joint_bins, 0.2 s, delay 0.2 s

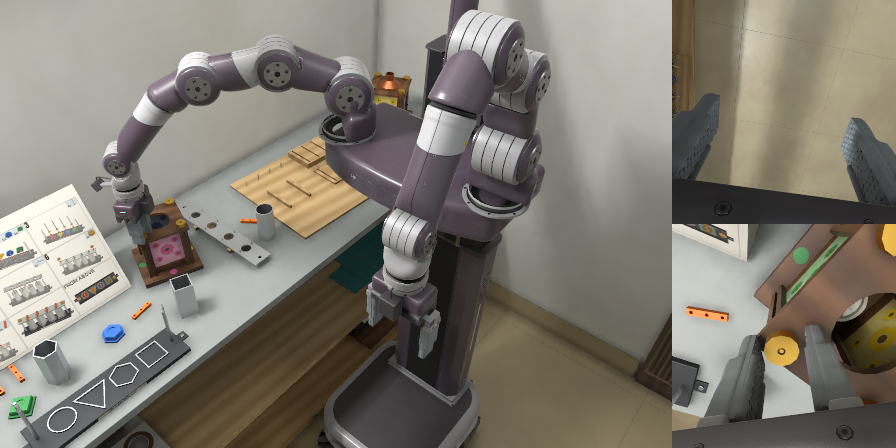R joints 43 66 20 52 0 42 -165, 439 -535 160, 0 0 -100, -84 -54 0, 33. L joints 3 12 30 109 0 29 -3, 390 207 332, 0 0 -100, 0 100 0, 94. Torso joints 902. Base. Camera 928 544 1108, -57 -51 -65, -66 75 -1

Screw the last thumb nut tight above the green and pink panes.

128 128 128 128 128 128 155 0 128 128 128 128 128 128 128 255 128 128 128 128
